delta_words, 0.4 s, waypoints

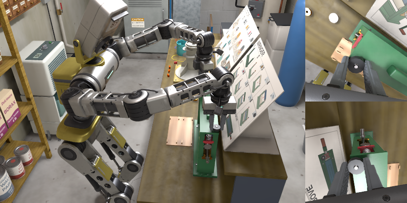R 214 693 831, 0 100 0, -100 0 2, 27. L 207 694 1155, 0 100 0, 23 0 -97, 28. Base. Camera 949, -2 57 82, 100 3 0

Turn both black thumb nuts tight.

R right 0 cw 54 close 3 L left 1 away 1 cw 54 close 4 B500500500
